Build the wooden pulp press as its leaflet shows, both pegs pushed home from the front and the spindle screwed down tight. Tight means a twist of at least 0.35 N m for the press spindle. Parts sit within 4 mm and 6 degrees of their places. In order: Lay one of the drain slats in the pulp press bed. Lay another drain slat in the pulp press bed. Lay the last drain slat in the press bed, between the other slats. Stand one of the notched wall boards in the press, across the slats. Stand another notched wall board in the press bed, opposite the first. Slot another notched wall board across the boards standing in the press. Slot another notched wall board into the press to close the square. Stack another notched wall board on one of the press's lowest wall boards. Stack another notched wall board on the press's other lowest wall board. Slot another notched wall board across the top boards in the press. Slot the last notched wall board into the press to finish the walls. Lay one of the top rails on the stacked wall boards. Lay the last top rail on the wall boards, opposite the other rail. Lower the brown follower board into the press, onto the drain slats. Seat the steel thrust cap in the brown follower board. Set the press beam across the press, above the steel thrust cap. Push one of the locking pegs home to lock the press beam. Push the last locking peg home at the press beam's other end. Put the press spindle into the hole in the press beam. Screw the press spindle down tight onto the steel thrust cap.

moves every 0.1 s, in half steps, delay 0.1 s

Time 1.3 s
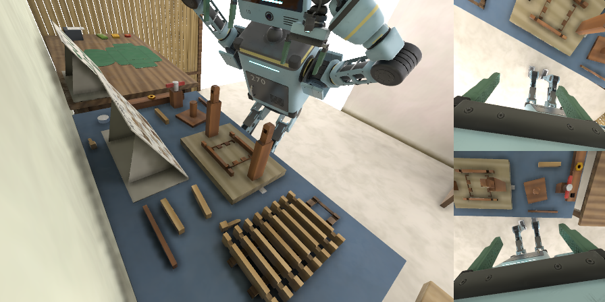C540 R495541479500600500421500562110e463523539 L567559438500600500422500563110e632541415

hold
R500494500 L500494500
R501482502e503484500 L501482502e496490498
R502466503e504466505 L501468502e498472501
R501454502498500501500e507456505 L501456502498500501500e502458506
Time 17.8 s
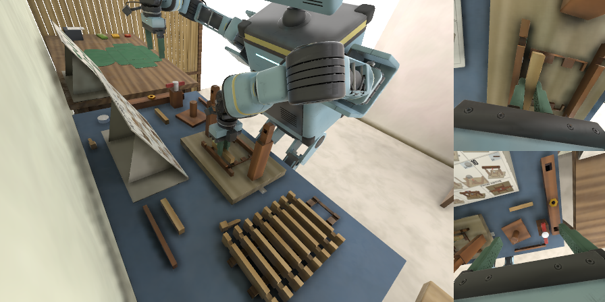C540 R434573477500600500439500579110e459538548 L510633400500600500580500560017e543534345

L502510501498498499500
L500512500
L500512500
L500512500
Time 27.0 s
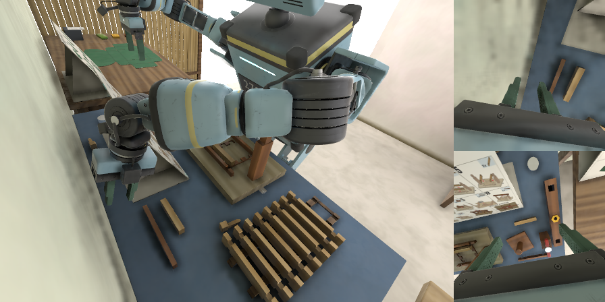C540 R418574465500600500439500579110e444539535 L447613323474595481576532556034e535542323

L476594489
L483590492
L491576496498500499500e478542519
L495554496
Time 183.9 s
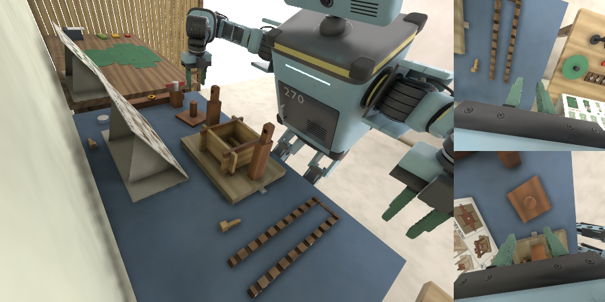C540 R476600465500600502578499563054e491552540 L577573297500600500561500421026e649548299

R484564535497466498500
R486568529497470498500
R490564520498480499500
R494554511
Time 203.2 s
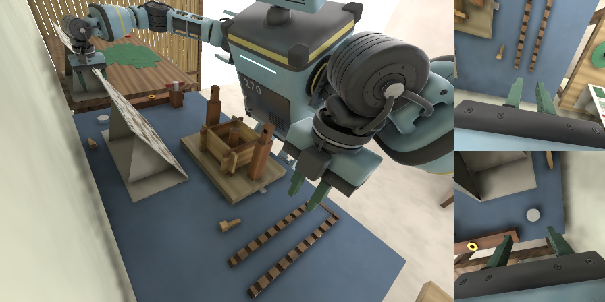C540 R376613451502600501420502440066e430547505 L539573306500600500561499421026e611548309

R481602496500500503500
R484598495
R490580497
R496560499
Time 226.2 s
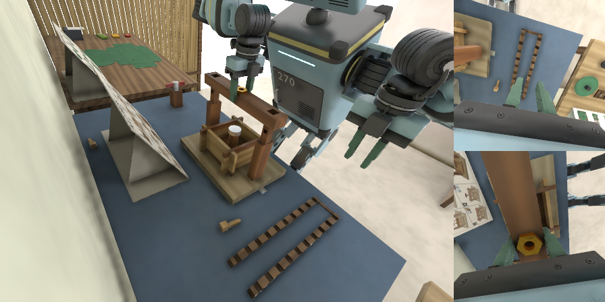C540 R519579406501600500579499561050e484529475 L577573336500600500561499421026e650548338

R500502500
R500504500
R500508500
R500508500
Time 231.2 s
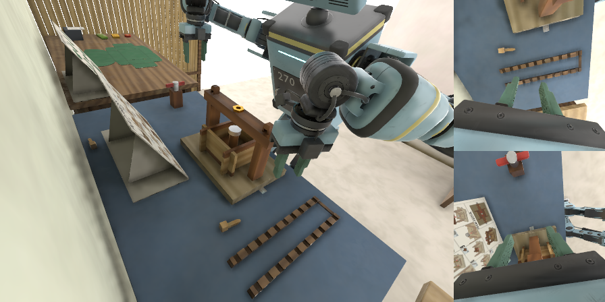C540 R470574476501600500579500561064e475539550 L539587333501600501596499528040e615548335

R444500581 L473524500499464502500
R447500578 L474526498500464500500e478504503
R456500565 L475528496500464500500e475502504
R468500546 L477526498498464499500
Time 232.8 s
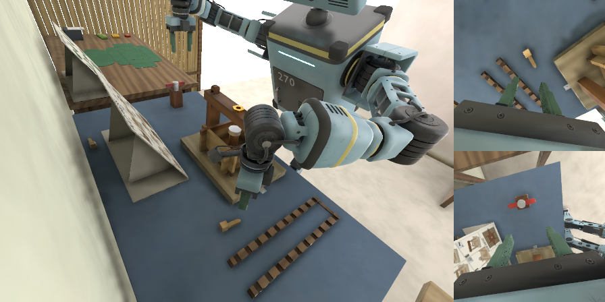C540 R457574495500600500579500561064e481544564 L520611332500600501520499598040e597557340

L481530498500464500500
L484530498500464500500
L484532498498464499500
L484534498498464499500
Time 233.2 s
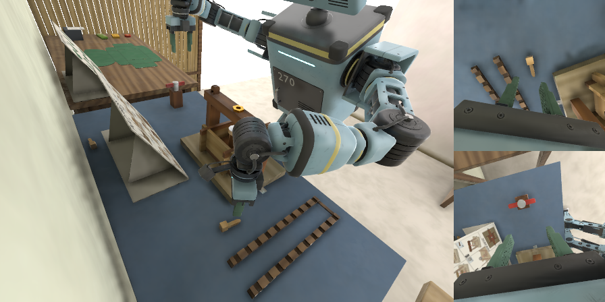C540 R457574495500600500579500561064e481544564 L516619331500600501488499599040e593561342

L484534501499464502500
L486532499499464502500
L486536499500466500500
L486540499500468500500
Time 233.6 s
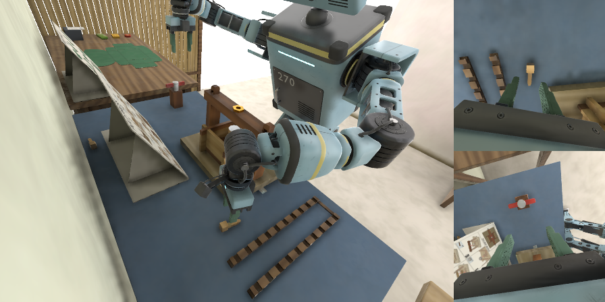C540 R457574495500600500579500561064e481544564 L512626331500600501461499592040e589565344

L490548500500480500500
L493550500
L496532499
hold
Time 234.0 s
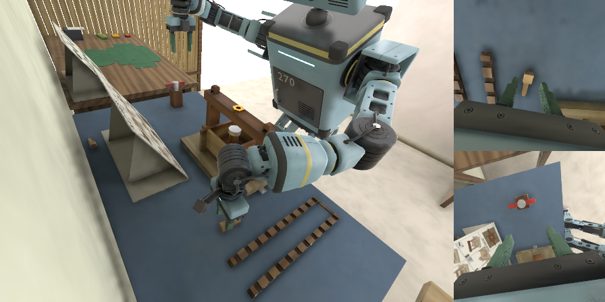C540 R457574495500600500579500561064e481544564 L510635331500600501453499588040e586570347

hold
hold
L501516496
L499532494
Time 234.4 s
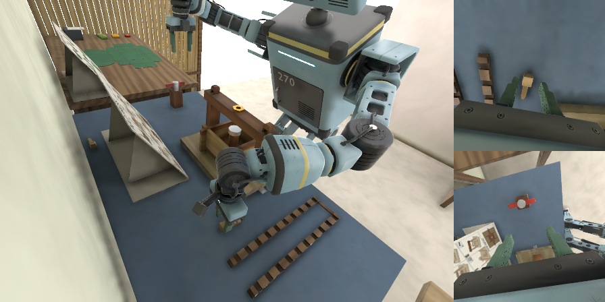C540 R457574495500600500579500561064e481544564 L510637331499600501453499588040e586570347

L500536497
L498528499
L500516500
hold
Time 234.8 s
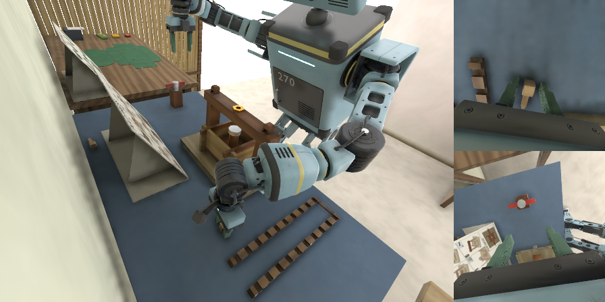C540 R457574495500600500579500561064e481544564 L510643330499600501454499589040e584574348

hold
hold
L500500500500500500460
hold
hold
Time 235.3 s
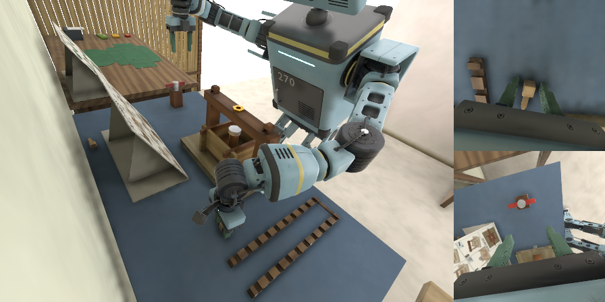C540 R457574495500600500579500561064e481544564 L510643330499600501454499589030e585573348

hold
hold
hold
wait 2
L500464500
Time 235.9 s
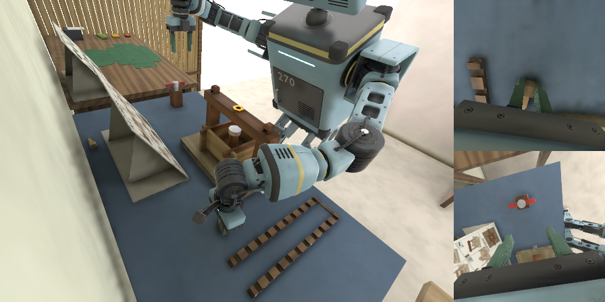C540 R457574495500600500579500561064e481544564 L510643330499600501454499589019e585573348

L502426504
L508406513e521454478
R500500500 L518402526e534448475
L528404536
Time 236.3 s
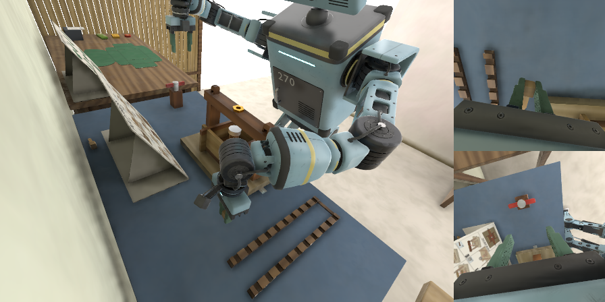C540 R457574495500600500579500561064e482544564 L512624333499600500454499589019e590564344

L534408545
L536410549500500500500
L536410552
L537412550e528460489
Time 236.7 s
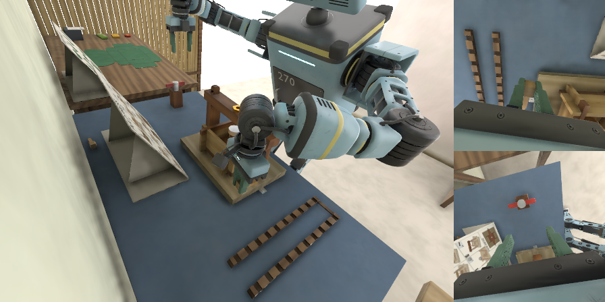C540 R457574495500600500579500561064e482544564 L520604344499600500454500589019e599556339

L539412552e524458491
L538410553e519460494
L536416549501502498500
L527436538501512498500
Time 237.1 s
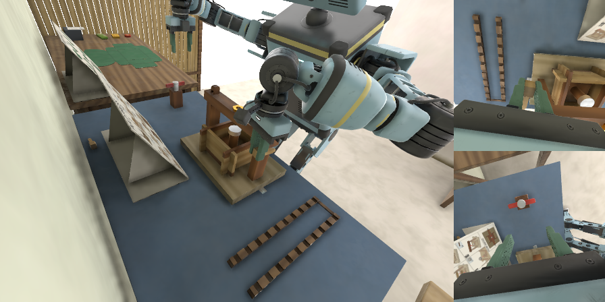C540 R457574495500600500579500561064e481544564 L529585355499600500454500589019e604548338

L516460525501524498500e507474500
L509474514501532498500e506466502
L507484510500536500500
L506488509500536500500
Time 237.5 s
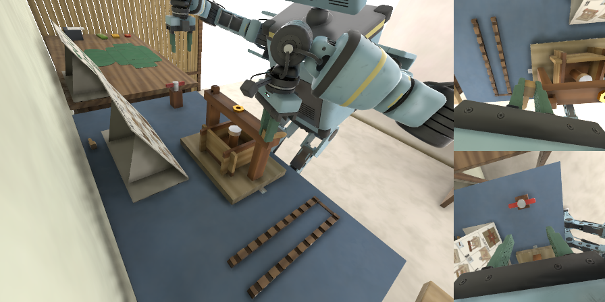C540 R457574495500600500579500561064e481544564 L532578359500600500479500598019e605542338

L506488509500536500500
L507486510500536500500e506480499
L507488510500536500500e510476503
L507488510500536500500e504488501
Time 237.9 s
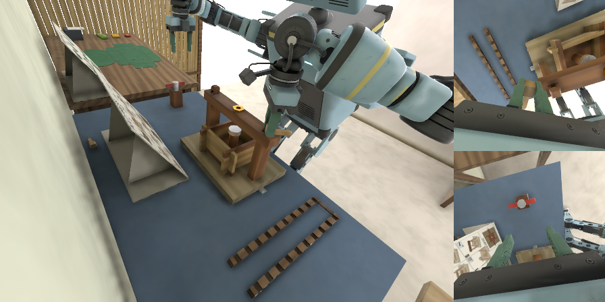C540 R457574495500600500579500561064e481544564 L534575361500600500503500600019e606539338

L509490512501536498500e503498500
L509490512500538500500e503498500
L509490512500538500500e503498500
L509490512500536500500e503498500
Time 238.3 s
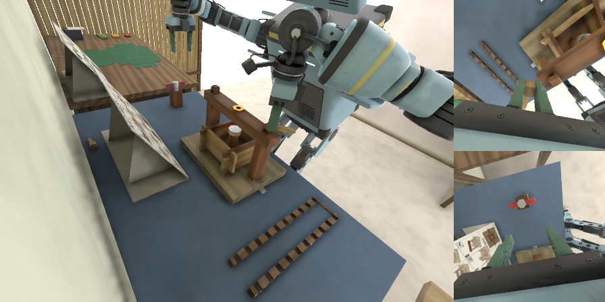C540 R457574495500600500579500561064e482544564 L536573364500600500532500595019e606538338

L508492513500536500500e506484502
L509494514500536500500e508476503
L510492513500536500500e510488500
L510494513502536501500e506498499
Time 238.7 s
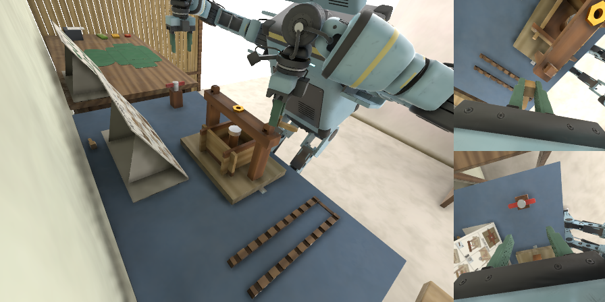C540 R457574495500600500579500561064e482544564 L538571367500600500557500582019e608535338

L509496512501536498500
L510496513500536500500
L511498516500536500500
L510498513500536500500
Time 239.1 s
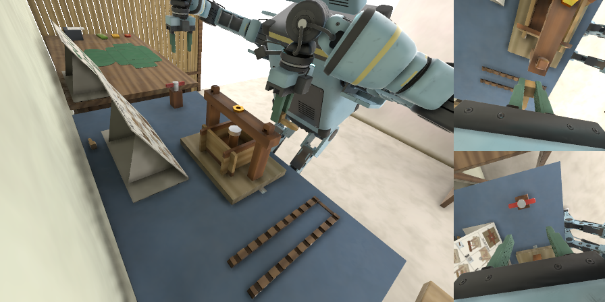C540 R457574495500600500579500561064e482544564 L540571370500600500577500563019e609536338

L509498514500536500500
L509498514500536500500
L509500514500536500500
L512500514500536500500e506498499
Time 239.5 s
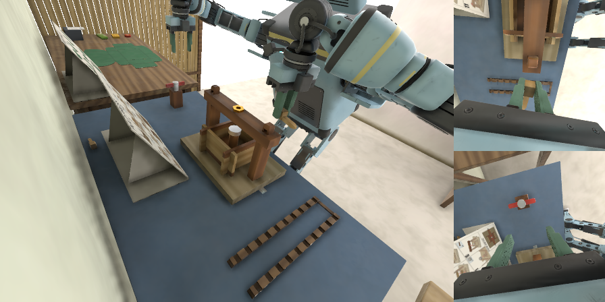C540 R457574495500600500579500561064e482544564 L542570373500600500592500539019e609537338

L512500514500536500500e510488500
L509498514500536500500e508480503
L509500514501536498500e503488502
L511500516501536498500e503498500
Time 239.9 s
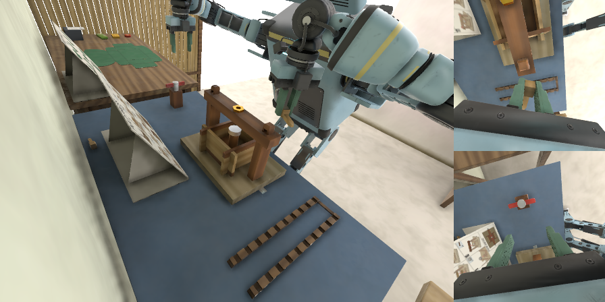C540 R457574495501600500579499561064e481544564 L545570376500600500599500512019e610534338

L510498513502536501500
L510500513502536501500
L510500513500536500500
L509500514500536500500
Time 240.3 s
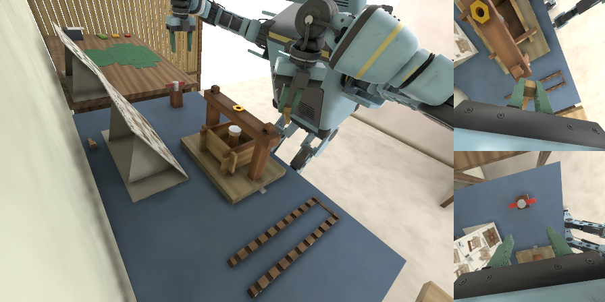C540 R457574495500600500579500561064e482544564 L547570379500600501598500480019e611535338

L511500516500536500500
L512500514500536500500
L510500513500536500500
L509502514500536500500e500500500
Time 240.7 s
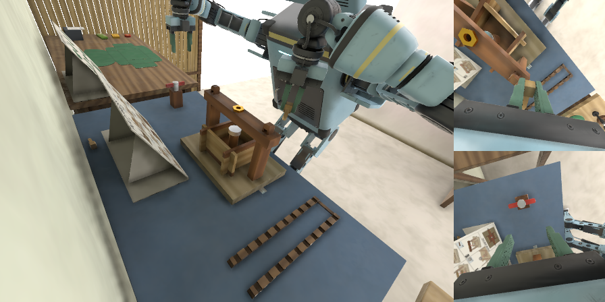C540 R457574495500600500579500561064e482544564 L550570383500600500589501453019e610536338

L509502514500536500500e500500500
L510502513500536500500e501504498
L510504513500538500500e498506499
L510506513500536500500e497504500
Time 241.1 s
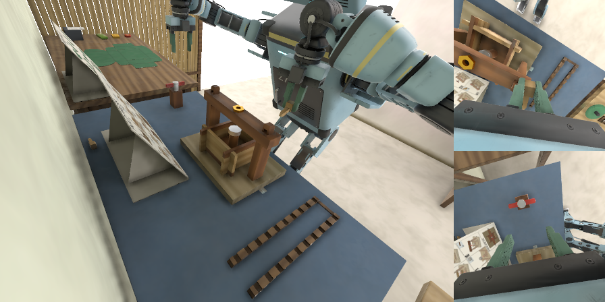C540 R457574495500600500579500561064e481544564 L552571385500600500574501433019e610537337

L511512516500534500500
L515536524500522500500
L520562527500510500500
L514562518
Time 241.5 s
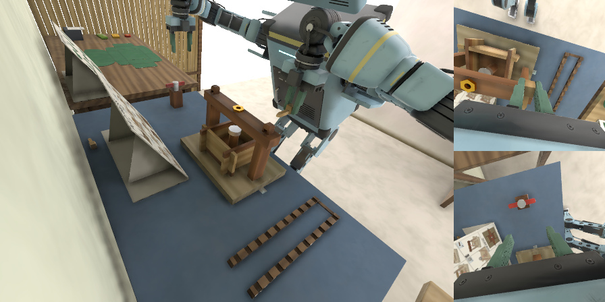C540 R457574495500600500579500561064e482544564 L555579390500600500561500421019e610541337

L505546506
L500524500
L500508500
hold
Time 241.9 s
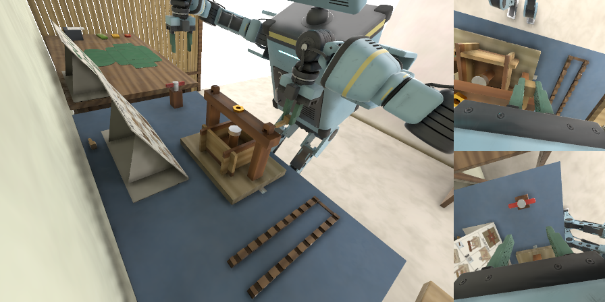C540 R457574495500600500579500561064e482544564 L556585391500600500561501421019e610545336

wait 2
L497504500
L493508502500502500500
L492508501
L492506497
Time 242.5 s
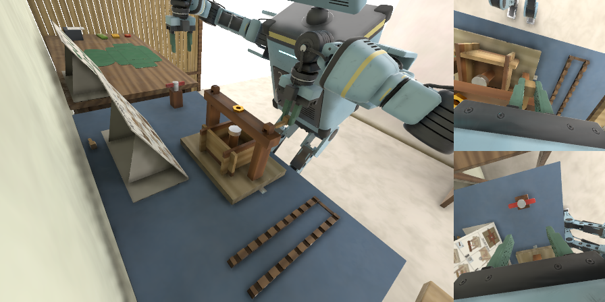C540 R457574495500600500579500561064e482544564 L555587391500600500560501420019e609545336

L492504494
L492502491
L492500491
L492500494
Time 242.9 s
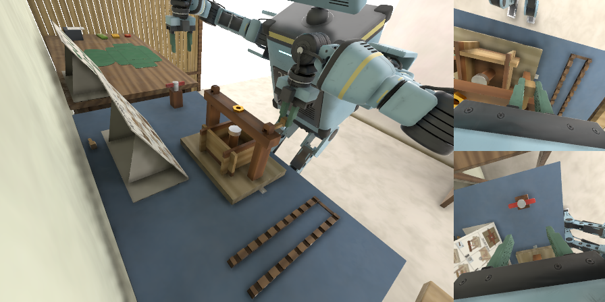C540 R457574495500600500579500561064e482544564 L553587390500600501560501420019e609546336

L492500494498500499500
L490500493
L490500493
L490500493e500494500
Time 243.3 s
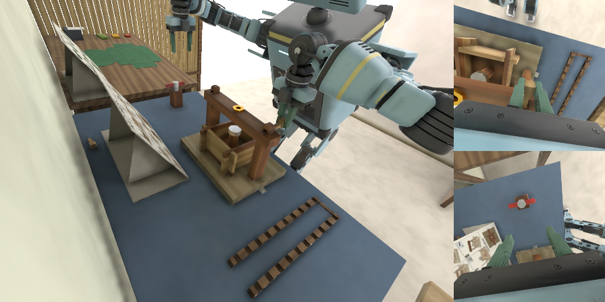C540 R457574495500600500579500561064e482544564 L551587388500600500560500420019e608546337

L490500493
L492500494
L492500494
L490500493
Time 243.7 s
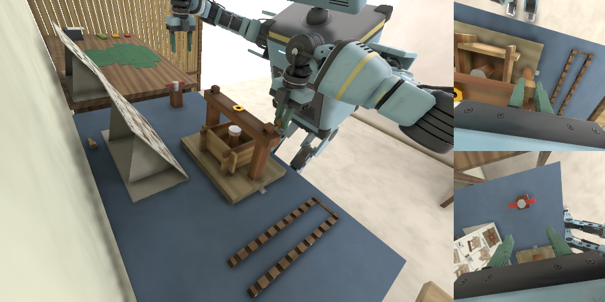C540 R457574495500600500579500561064e482544564 L549587387500600500560500420019e607545337

L490500493
L492500494
L492500494
L490500493
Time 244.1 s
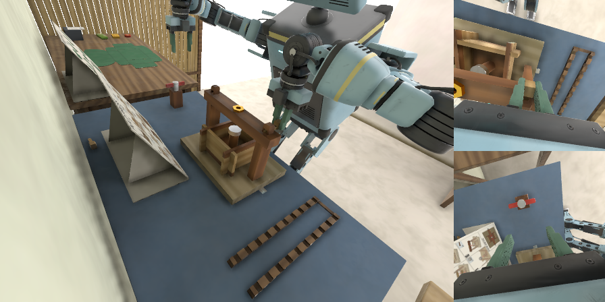C540 R457574495500600500579500561064e482544564 L547587385500600500560500420019e607546337

L490500493
L492500494
L492500494
L490500493
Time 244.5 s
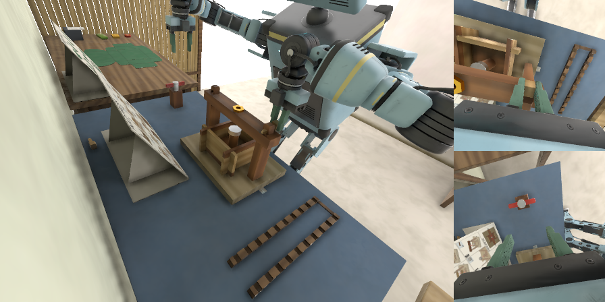C540 R457574495500600500579500561064e482544564 L545587384500600500560500420019e606546337

L490500493
L492500494
L492500494
L490500493
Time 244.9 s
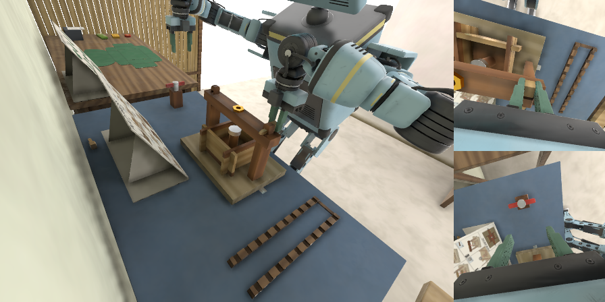C540 R457574495500600500579500561064e482544564 L544587383500600500560500420019e605546337

L498500499500500500500
hold
hold
hold
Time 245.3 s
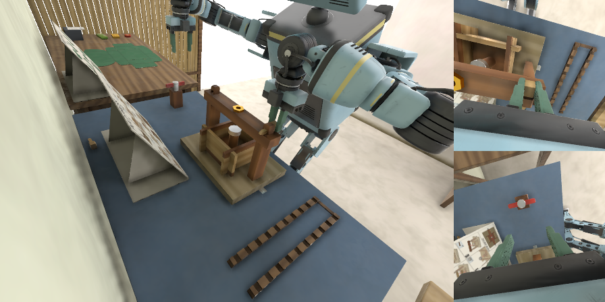C540 R457574495500600500579500561064e482544564 L544587383501600500560500420019e605546337

hold
hold
L498500499499498502515
hold
L498500499500500500500
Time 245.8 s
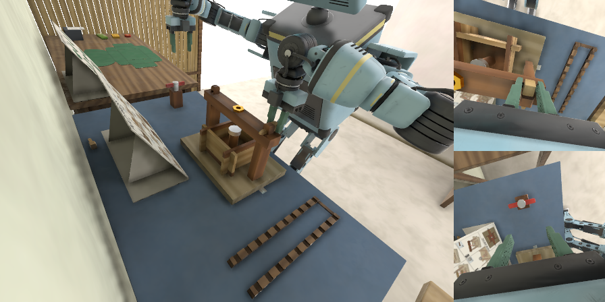C540 R457574495500600500579500561064e482544564 L544587383500600500560500420034e605546337

hold
hold
hold
L498464499
L491432498
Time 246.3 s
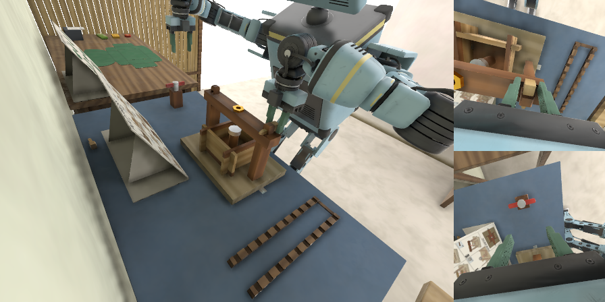C540 R457574495500600500579500561064e482544564 L544586383501600500560500420034e605545337

L474432495502492501500e484448511
Re502498501 L457448490502484501500e478446516
L453468490500474500500e470464517
L457488490501466498500
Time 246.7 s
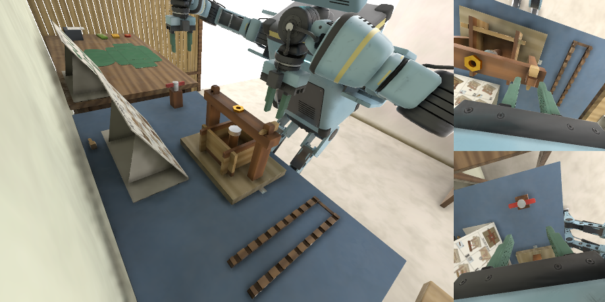C540 R457574495500600500579500561064e482543564 L537573381500600500567500426034e600535341

L458496489500464500500
L458500489499464502500
L459502492500462500500
L459502492500462500500
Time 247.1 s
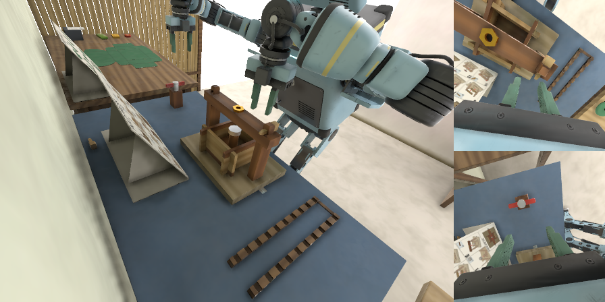C540 R457574495500600500579500561064e482543564 L527572379500600501585500447034e594534343

L457500490500464500500
L457500490499464502500
L460500490499464502500e472490517
L464500491500468500500e475488516
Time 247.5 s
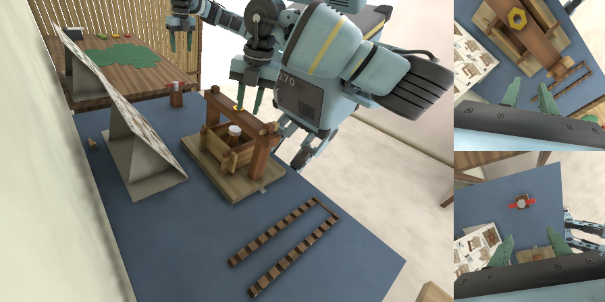C540 R457574495500600500579500561064e482543564 L518572377500600500596500473034e587533347

L476500495500480500500
hold
hold
hold
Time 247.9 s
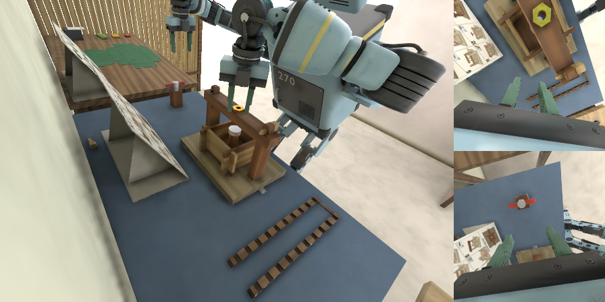C540 R457574495500600500579500561064e482543564 L514572376500600501599500486034e585533348

B501500500
B508496500
B520489501
B534483502
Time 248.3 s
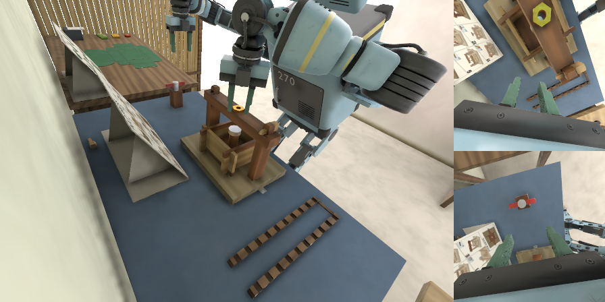C540 R455573495500600500579500561064e477543563 L513571375499600500599501485034e581533347

B543478502
B547476502
B544478502
B536482502
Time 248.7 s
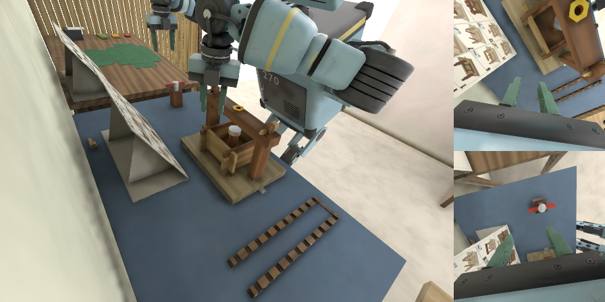C540 R433574490501600500579500562064e455543559 L491572371500600500599500486034e560533343

B523488501
B509495500
hold
hold
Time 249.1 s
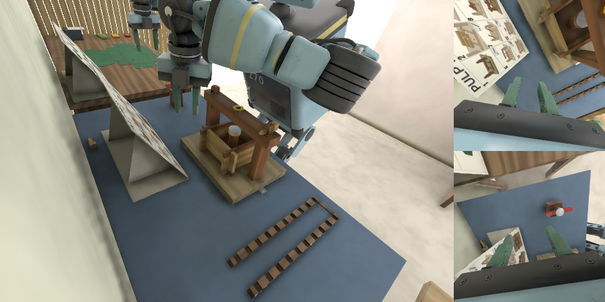C540 R423574488501600500579499562064e448543557 L481572369500600501599500486034e553533342

hold
hold
hold
hold
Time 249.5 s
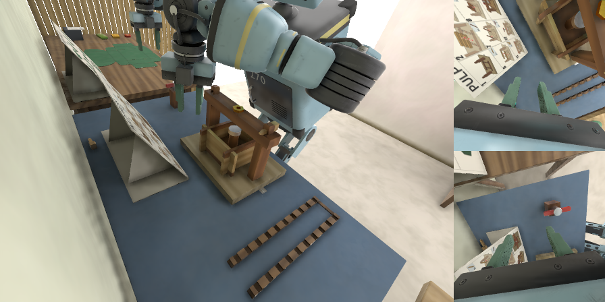C540 R424574488500600500578500562064e448543557 L482572369500600500599500486034e554533342

hold
L470500490
L437502477
L417504470
